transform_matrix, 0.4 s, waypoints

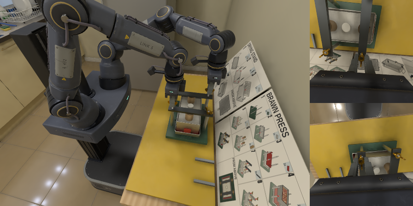R 450 -55 189, 0 0 -100, -1 100 0, 16. L 601 56 191, 0 0 -100, -1 100 0, 16. Base. Camera 514 -540 665, -20 69 -70, 97 24 -5
right matrix: -1.000 -0.007 -0.004 0.450 -0.007 1.000 -0.003 -0.055 0.004 -0.003 -1.000 0.189; gripper: 0.016
left matrix: -1.000 -0.008 0.003 0.601 -0.008 1.000 -0.004 0.056 -0.003 -0.004 -1.000 0.191; gripper: 0.016
base: 0.000 0.000 0.000

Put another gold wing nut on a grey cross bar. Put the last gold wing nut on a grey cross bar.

right matrix: -0.989 0.149 0.000 0.451 0.149 0.989 0.002 -0.055 0.000 0.002 -1.000 0.178; gripper: 0.000
left matrix: -0.988 0.152 0.000 0.602 0.152 0.988 0.004 0.057 0.000 0.004 -1.000 0.178; gripper: 0.000
